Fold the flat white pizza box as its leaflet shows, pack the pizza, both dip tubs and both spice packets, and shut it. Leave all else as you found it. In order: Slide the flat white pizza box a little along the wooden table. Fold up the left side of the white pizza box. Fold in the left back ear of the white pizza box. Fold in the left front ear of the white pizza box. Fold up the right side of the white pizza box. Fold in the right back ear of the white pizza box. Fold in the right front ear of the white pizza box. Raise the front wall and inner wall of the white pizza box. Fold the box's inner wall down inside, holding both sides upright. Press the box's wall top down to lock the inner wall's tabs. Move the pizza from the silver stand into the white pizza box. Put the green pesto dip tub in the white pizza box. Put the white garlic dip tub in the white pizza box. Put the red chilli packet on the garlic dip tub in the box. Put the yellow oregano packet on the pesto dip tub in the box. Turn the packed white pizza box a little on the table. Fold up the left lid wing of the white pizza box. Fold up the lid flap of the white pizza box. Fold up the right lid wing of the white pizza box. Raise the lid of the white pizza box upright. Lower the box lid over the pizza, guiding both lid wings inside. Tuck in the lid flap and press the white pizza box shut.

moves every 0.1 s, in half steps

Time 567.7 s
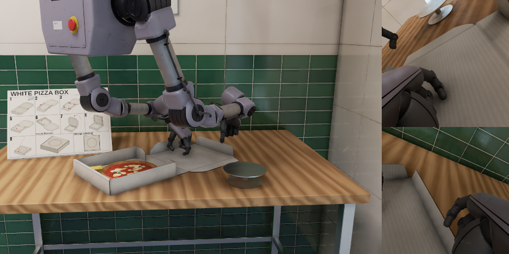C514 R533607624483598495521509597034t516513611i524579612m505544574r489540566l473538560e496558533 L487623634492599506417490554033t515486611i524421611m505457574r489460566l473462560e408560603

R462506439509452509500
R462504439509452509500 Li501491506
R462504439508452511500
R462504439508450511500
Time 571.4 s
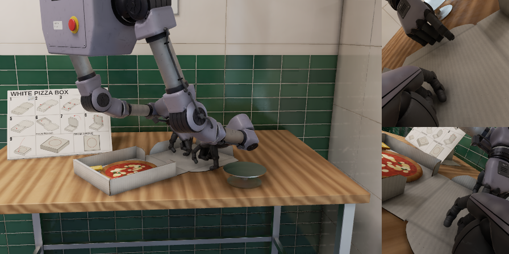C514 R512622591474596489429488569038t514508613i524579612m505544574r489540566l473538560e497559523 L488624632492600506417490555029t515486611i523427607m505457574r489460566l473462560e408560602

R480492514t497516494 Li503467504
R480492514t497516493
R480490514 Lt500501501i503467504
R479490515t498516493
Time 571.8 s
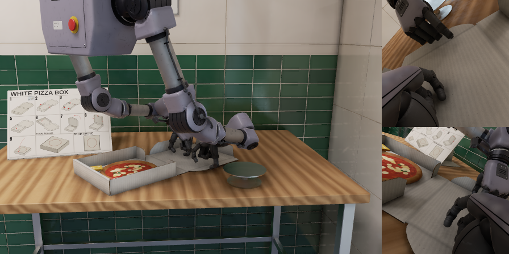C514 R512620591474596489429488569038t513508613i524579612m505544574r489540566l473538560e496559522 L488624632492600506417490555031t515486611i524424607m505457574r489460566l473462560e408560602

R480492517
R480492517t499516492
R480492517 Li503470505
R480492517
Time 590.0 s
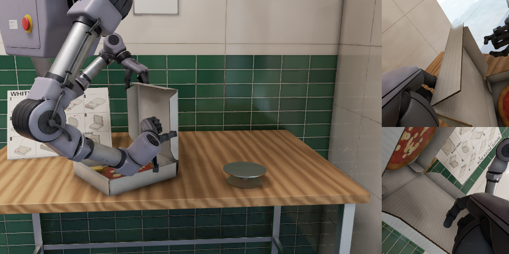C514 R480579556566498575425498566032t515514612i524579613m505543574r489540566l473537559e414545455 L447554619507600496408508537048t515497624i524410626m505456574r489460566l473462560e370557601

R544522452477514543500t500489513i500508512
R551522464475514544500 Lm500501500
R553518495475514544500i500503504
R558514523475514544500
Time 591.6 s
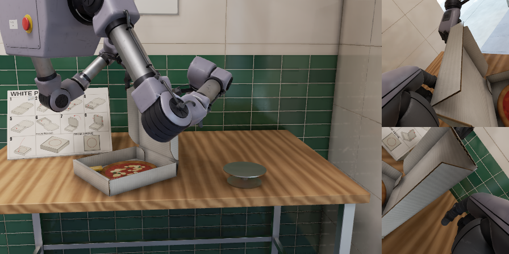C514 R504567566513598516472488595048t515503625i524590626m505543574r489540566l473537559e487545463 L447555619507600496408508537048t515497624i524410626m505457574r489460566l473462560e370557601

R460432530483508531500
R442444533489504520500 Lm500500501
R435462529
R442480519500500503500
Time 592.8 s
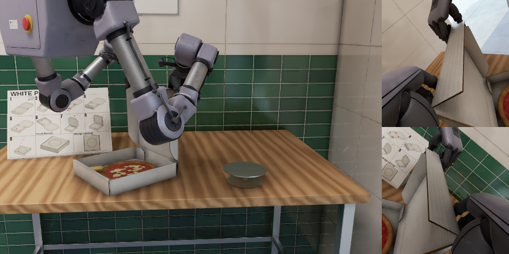C514 R486554573497600508478492597048t515503625i524590626m505544575r489540566l473537559e481555485 L448554619507600496408508537048t515497624i524410626m505456574r489460566l473462560e371558601

R479500515 L511500478
R470500516500498500500 L510500466
R461502508503498500500 L500502458499500498500
R454506486507498503500 L481506455498502494500
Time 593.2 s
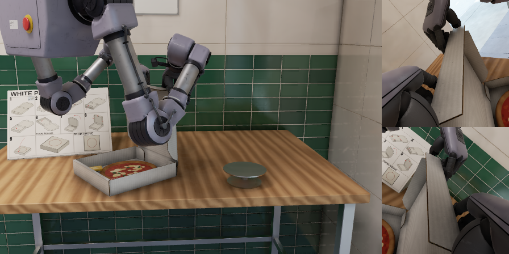C514 R479555576497600509477490597053t513499624i524590626m505544575r489540566l473537559e473559491 L449555611508600496408509537052t513501624i524410626m505456574r489460566l473462560e374559594

R448510468508498504500 L461510454496504491500
R447512456511496505500t502505501 L451514454493504490500t503495501
R447516456513496505500t502506501 L449516455493504490500t503494501
R449522455511494505500t503508501 L449522455492504489500t503493501
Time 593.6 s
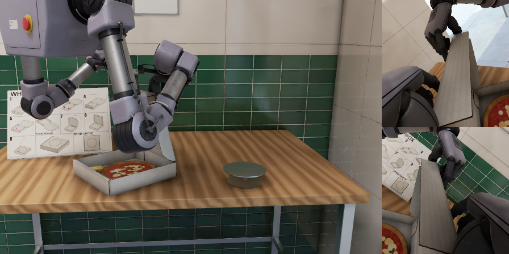C514 R468557567494598517474482595053t513498624i524590626m505544575r489540566l473537559e465558475 L439557601515599492410517540053t513502624i524410626m505456574r489460566l473462560e359561587

R449526455511494505500 L447526456492506489500t503492501
R450528457511494505500t503509501 L449528458493506490500t504491501
R456526458511494505500t503509501 L455528461494506492500
R465520468508496504500t503509501 L465522471495504493500t504491501
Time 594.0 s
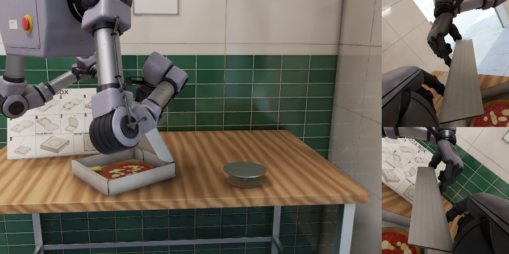C514 R458563558490597523470475592051t514501624i524590626m505544575r489540566l473537559e457552456 L428563593521597487413525543051t514500624i524410626m505456574r489460566l473462560e338559581

R476514480505498504500t503509501 L476516480497504495500
R487506492t504509500 L489506491498502497500t503491501
Rt504510500
L502500499
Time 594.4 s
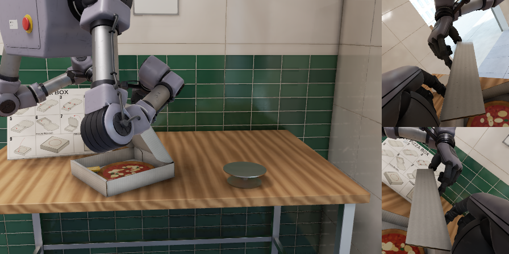C514 R456564557489596524470474592049t515503624i524590626m505544575r489540566l473537559e453549451 L426564591523596486414527544049t515498624i524410626m505456574r489460566l473462560e332557579

R498500501501500502500 Lt503492501
hold
hold
hold
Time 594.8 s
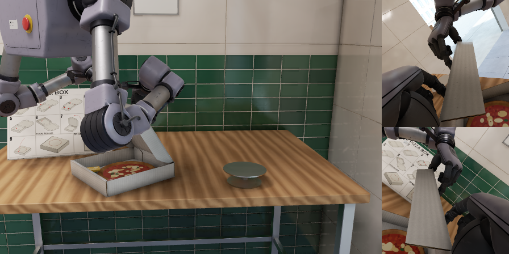C514 R456564557489596524470473592049t515503624i524590626m505544575r489540566l473537559e453549451 L426564591523596486414526544049t515497625i524410626m505456574r489460566l473462560e332557579

R490508492503498500500 L491510491499502498500
R481518484504496502500 L481520484498504497500
R471528472505494504500 L470530475497504495500
R464536466508492504500t502507501 L464538469495506493500t501496500i500503500
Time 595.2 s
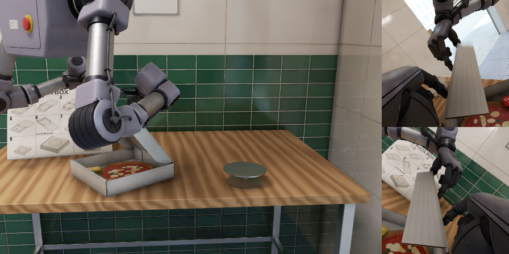C514 R451569553487595527466470589048t516504624i524590626m505544575r489540566l473537559e449546446 L422569587525596484416529546048t515496625i524410626m505456574r489460566l473462560e326554576

R463544465508492504500 L463546468493510493500t500493500i499508500m500500498r500500498l500500498
R467550467507490503500 L464550469493510493500t500489500i499512500m500500497r500500497
R473552472505490504500t501505501 L468552476495510493500t500491500i499508500m500500497r500500497l500500497
R474554474505488504500 L468556479497512495500t501493500i500505500m500500497r500500497
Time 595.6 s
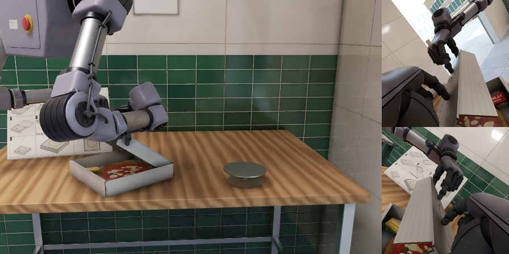C514 R444580546482594530461465585047t517505625i524590626m505544575r489540566l473537559e436540440 L414580581528593478422536551045t515496625i524414626m505456571r489460563l473462557e317549568

R479556473505488504500t500504500 L470560485498514497500t500496500i500502500m500500497r500500497l500500498
R486558473505488504500 L471560491498514497500t500498500i500501500m500500497r500500497l500500498
R494560470504488502500t500503500 L471562496499514498500t500500501i500499500r500499498l500499498
R498556472501488502500 L471558503499514498500t500501500r500499500l500499499
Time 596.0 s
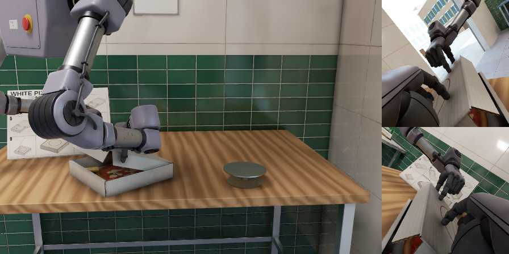C514 R441592540477592531454461580045t517507625i524590626m505544575r489540566l473537559e431539440 L408592579528592473428539558045t515495625i524413626m505456568r489459560l473462554e316548564

R498548480500490500500t499500500 L479548505500510500500t500499500m500500501r500500502l500500501
R500534490500492500500t499497500 L488534504500508500500t500502499i500498500m500500506r500501506l500501505
R498518494t499496500 L493520500i500498500
R500506497 Lt500502500m500500505
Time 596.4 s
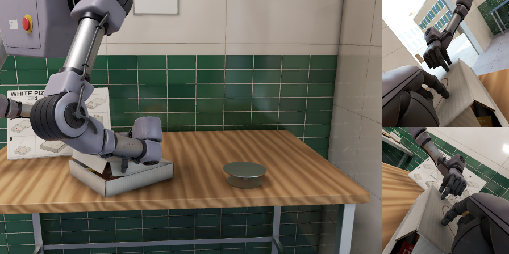C514 R441598538475592531450461577047t516505625i524590626m505544575r489540566l473537559e431541441 L405599579527592471432539561048t515497624i524410626m505457573r489460565l473463559e317549565

hold
hold
Rt499499499
hold
R494494499497496495500t500494500i501505500 L503500500503498505500
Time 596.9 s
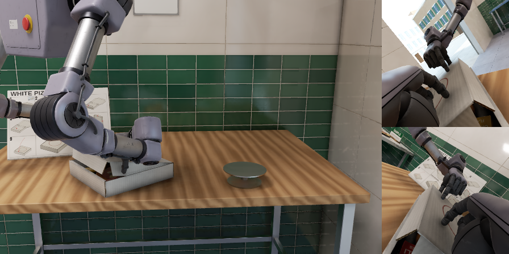C514 R441598537476592530449462577049t515503624i524590626m505544575r489540566l473537559e431541441 L405599579526592472431539561049t515497625i524410626m505457575r489460566l473462559e317549565

R486486498488488486500t500492500i501508500 L508500501509494509500
R479476498477482477500t500493500 L512498504515492514500
R473470497469478470500 L515496504518490519500i500501500
R469468495467476467500 L517496507519488521500
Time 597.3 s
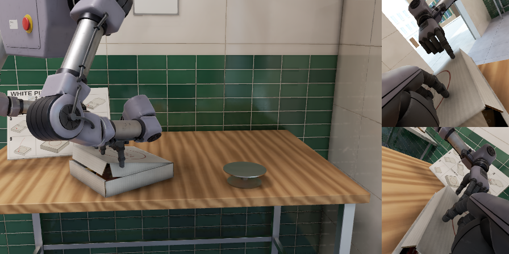C514 R437593536491599510433487573061t515495624i525598626m505544575r489540566l473537559e428542443 L408598581517597484423523560049t515497625i524409626m505457575r489460566l473463559e318550563

R468468493467476467500 L519498509521486520500
R468478489474482474500 L532504524518490515500
R465496478484490487500 L554512545509494509500i500501500
R470514475491496494500 L573520559503498505500
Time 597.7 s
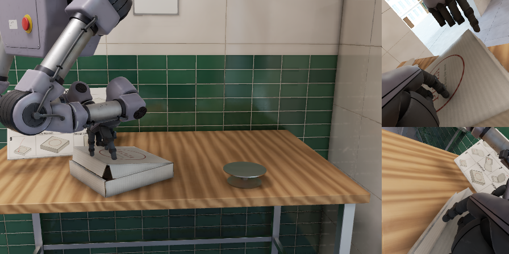C514 R430591531508600494425510566061t515495624i525598626m505544575r489540566l473537559e407540454 L416600588508600495418509556049t515497625i524410626m505457575r489460566l473463559e327555563

R478530479 L583524566i500501500
R486538490 L576524564i500501500
R496540498 L563520556
R507532507 L541516537
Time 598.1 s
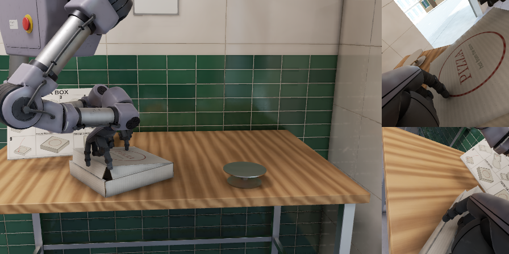C514 R428599530508599493425511566061t515495624i525598626m505544575r489540566l473537559e403537454 L432605601507600494418509557049t515497625i524410625m505457575r489460566l473462559e347561572

R514524512 L524516520
R518514515 L507516507i500502501
R520508518 Li500503501
R516504513 L493514493
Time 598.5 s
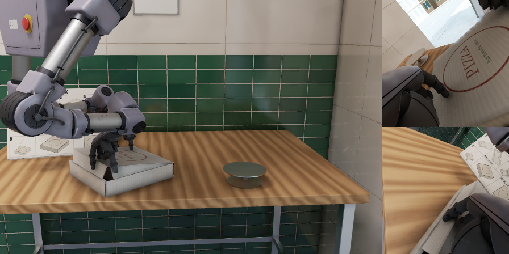C514 R431602533508599493425510565061t515495624i525598626m505544575r489540566l473537559e407541456 L434605603509599494418511556049t515497625i525409626m505457575r489460566l473462559e350562574

R511506509502500499500 L484510484
R505506504 L480506482i500504501
Ri500498500 L484506487
Li499505500
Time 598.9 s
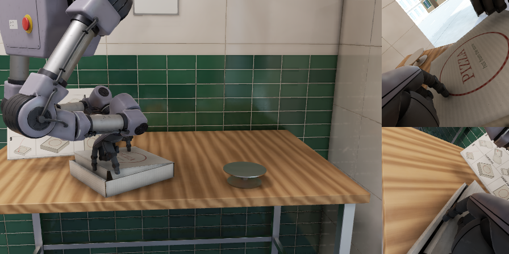C514 R432603533508599493425511565061t515495624i525598626m505544575r489540566l473537559e409543457 L432606601508599494418510556050t515497625i525408626m505457575r489460566l473462559e348562572

Li499506500
Li499507500
R500498503i500498500 L486506490
R497498500 L473506480i499508501
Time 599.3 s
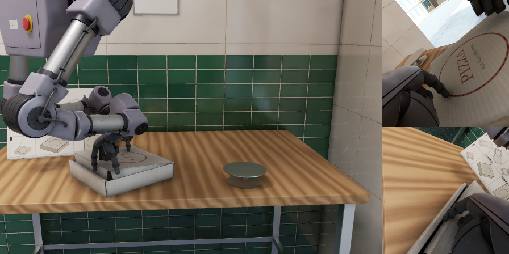C514 R432603533508599493425511565061t515495624i525598625m505544575r489540566l473537559e408543457 L431605600508600495418510556049t515497625i525409625m505457575r489460566l473462559e347561572

R495496496 L460506467
R493494493500500500500 L450506460501500502500
R490490490 L443506454i499506500
R488488489 L445506453
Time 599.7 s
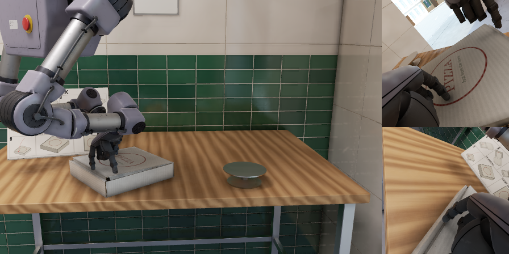C514 R430601532508599493424511565060t515495624i525597625m505544575r489540566l473537559e407541456 L421606592508600495417509556046t515497625i524415626m505457575r489460566l473462559e337559565

R488486489i500501500 L449506455i500501500
R490482490 L453506457i500499500
R494478495 L459506465i500498500
R500472500 L470508475i500498500
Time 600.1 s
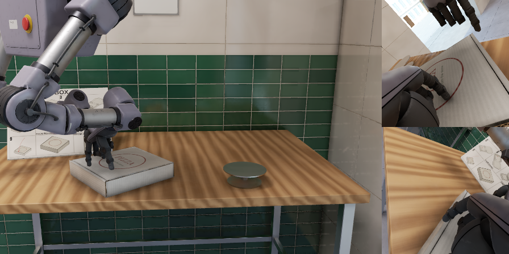C514 R429597530508599493425511565061t515495624i525598625m505544575r489540566l473537559e404538454 L411607583508600495418509556047t515497625i524414626m505457575r489460566l473462559e326553559

R506468505 L480508482i500498500
R506472505 L486508488i500498500
R504482502 L493508493i500498499
R501492502 L495506496
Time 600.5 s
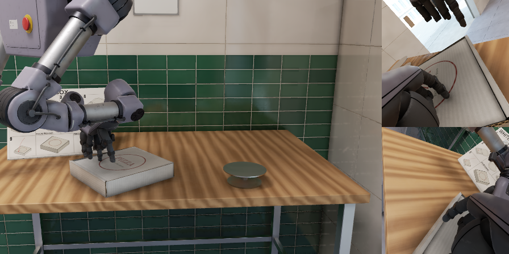C514 R430592531508599493425511565061t515495624i525598625m505544575r489540566l473537559e405539454 L409609581508600495418509556048t515497625i524411625m505457575r489460566l473462559e323551556

hold
L500500500501500502500i500499500
L500500500
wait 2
Li500500501
R501500502
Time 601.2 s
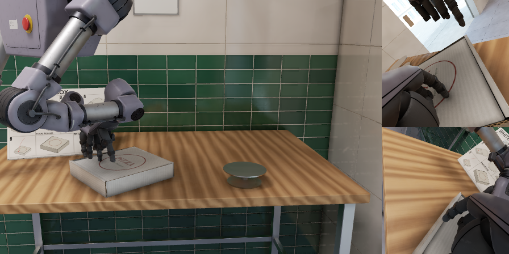C514 R430592531508599493425511565061t515495624i525598625m505544575r489540566l473537559e405539454 L409609581507600495417509556049t515497625i524410625m505457575r489460566l473462559e323551556

hold
hold
R502500499
hold
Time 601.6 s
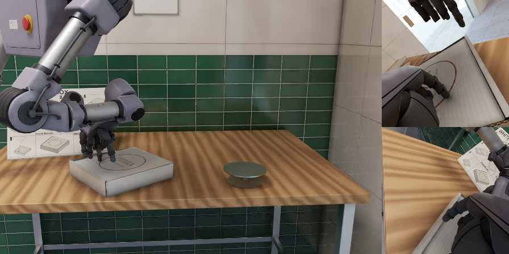C514 R430592531508599493425511565061t515495624i525598625m505544575r489540566l473537559e405539455 L409609581507600495418509556049t515497625i524410626m505457575r489460566l473462559e323551556

R502498499 L500500500
R512492499502504503500 L500488500
R526486499506508505500t500499500i500501500 L498472501500502500500t500503500i500496500
R547478497510514508500t500496499i500505500 L491446509500506500500t500507500i501493500
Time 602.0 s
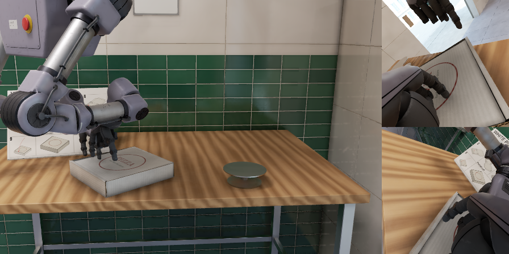C514 R433590531506600495426508567061t515495624i525598625m505544575r489540566l473537559e413541450 L408606581507600495418509556050t515498625i524409626m505457575r489460566l473462559e322551557

R558468496512518511500t501493498i501507499 L478424518500512500500t500510500i501491500
R565464496514520512500t500494499 L467410526500518500500t500510499i501490499
R563466495512520511500 L463410528500520500500t501508498i501493498
R549472497510518510500t500499500 L468426525498516501500t500505499
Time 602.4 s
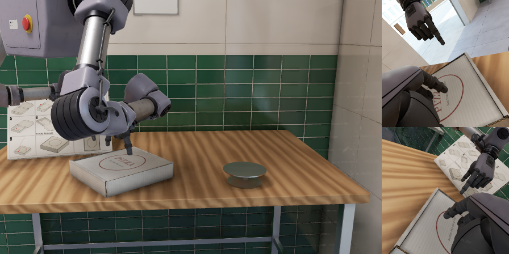C514 R445583530498600504437496577072t515488623i526605624m505544575r489540566l473537559e447537435 L402587586507600495425509566068t515510624i526397625m505457575r489460566l473462559e312546575

R533480499507512507500 L478448518498512501500
R518492497504506502500 L489474508t500501500i500499500
hold
hold
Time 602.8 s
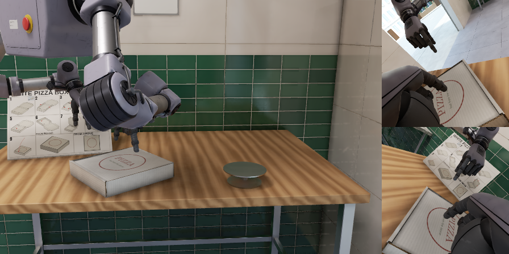C514 R450580530495600507441491581072t515488623i526605624m505544575r489540566l473537559e459531431 L399580588506600494428509569072t515512623i526395624m505457575r489460566l473462559e308542584

hold
hold
hold
L500500503
hold
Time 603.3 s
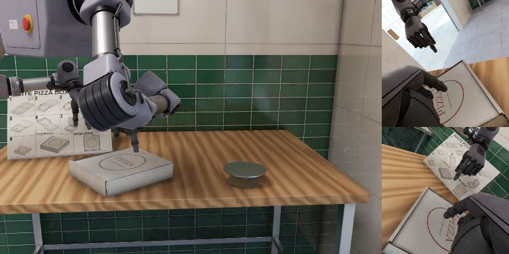C514 R450580530495600507441491580072t515488623i526605624m505544575r489540566l473537559e459531431 L399580589506600494428509569071t515512623i526395625m505457575r489460566l473462559e308542584

hold
hold
hold
hold
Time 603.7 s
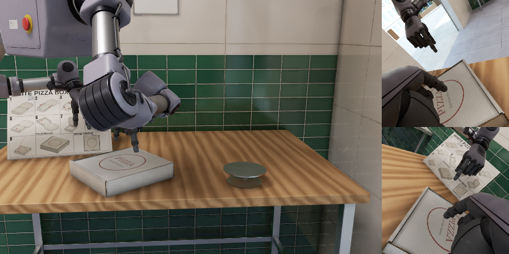C514 R450580530495600507441491580072t515488623i526605624m505544575r489540566l473537559e459531431 L399580589506600494428509569071t515512623i526395625m505457575r489460566l473462559e308542584

hold
hold
hold
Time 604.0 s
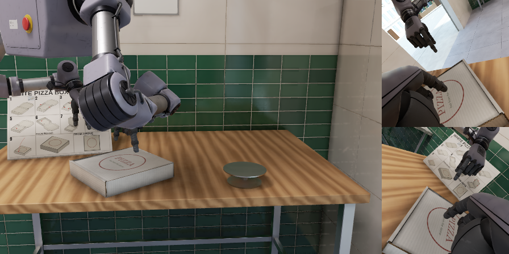C514 R450580530495600507441491580072t515488623i526605624m505544575r489540566l473537559e459531431 L399580589506600494428509569071t515512623i526395625m505457575r489460566l473462559e308542584

hold
hold
hold
hold
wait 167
done
